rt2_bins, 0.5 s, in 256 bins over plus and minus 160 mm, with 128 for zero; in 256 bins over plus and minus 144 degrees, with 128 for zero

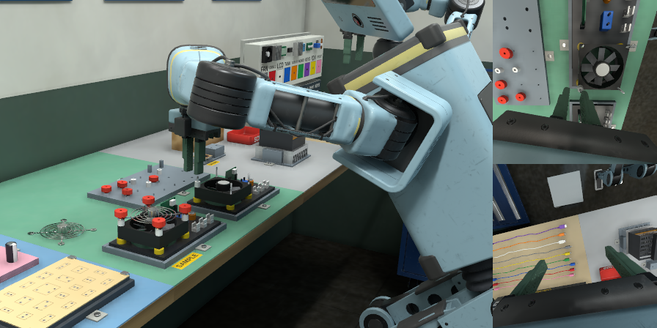R 375 -480 274, 0 0 -100, 0 100 0, 110. L 476 275 92, 0 0 -100, -98 21 0, 21. Base. Camera -185 1335 470, 43 -86 -28, -89 -46 4

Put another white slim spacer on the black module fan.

0 128 128 128 128 128 128 0 223 109 112 128 128 128 207 128 128 128
